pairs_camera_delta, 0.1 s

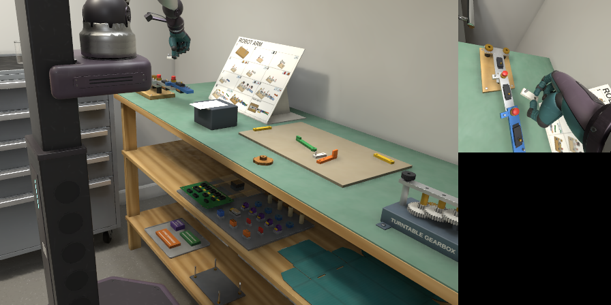R -217 -380 1737, -4 93 36, 11 -35 93, 4, tips 18 33 107, 18 58 108, 6 45 63, -10 43 56, -22 42 51. Base. Camera 1301, 4 -93 -36

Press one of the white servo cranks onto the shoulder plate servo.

position x=-1 y=+0 z=+0 grip=-4 thumb thumb_x=+0 thumb_y=+3 thumb_z=-1 index index_x=+1 index_y=-5 index_z=-3 middle middle_x=+0 middle_y=-1 middle_z=+0 ring ring_x=+0 ring_y=+0 ring_z=+0 little little_x=+0 little_y=+0 little_z=+0 | base forward=+0 left=+33 turn_left=+0.0
